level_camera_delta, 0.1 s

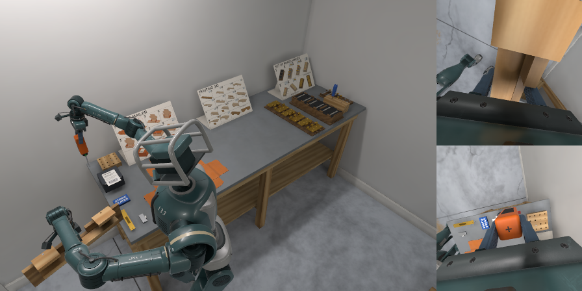R -743 926 1191, -18 97 -13, -59 0 80, 42. L -609 1082 661, 0 100 -1, -77 1 64, 58. Base. Camera 1278, -1 64 77, 100 2 0

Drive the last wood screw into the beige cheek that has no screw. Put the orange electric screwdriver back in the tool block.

R501498500500500500490 L501497500501500500460 B502501501
